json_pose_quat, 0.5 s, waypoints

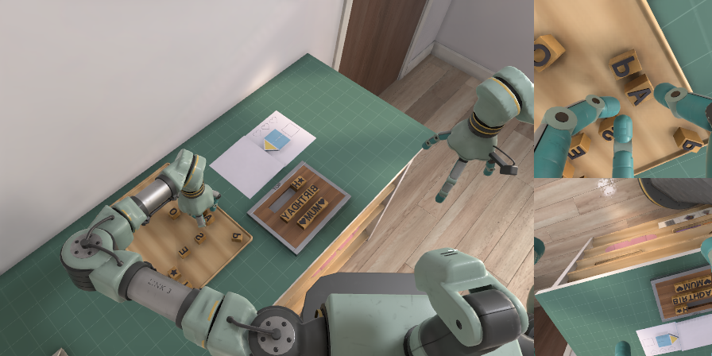R 423 -180 307, 0 0 -100, 0 100 0, 142, tips 0 -82 147, 71 41 147, -71 41 147. L 428 416 54, 1 0 -100, 69 -72 1, 26, tips 0 40 147, 11 -6 147, -10 -6 147. Base. Camera -81 236 1046, 54 0 -84, 1 -100 1
{"right": {"position": [0.423, -0.180, 0.307], "rotation": [0.002, -0.001, -1.000, 0.000], "gripper": 0.142, "thumb": [0.000, -0.082, 0.147], "index": [0.071, 0.041, 0.147], "middle": [-0.071, 0.041, 0.147]}, "left": {"position": [0.428, 0.416, 0.054], "rotation": [0.002, 0.928, 0.372, 0.003], "gripper": 0.026, "thumb": [0.000, 0.040, 0.147], "index": [0.011, -0.006, 0.147], "middle": [-0.010, -0.006, 0.147]}, "base": [0.000, 0.000, 0.000]}

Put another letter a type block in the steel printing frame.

{"right": {"rotation": [0.001, -0.001, -1.000, 0.000]}, "left": {"position": [0.426, 0.411, 0.049], "rotation": [0.002, 0.923, 0.384, 0.002]}}
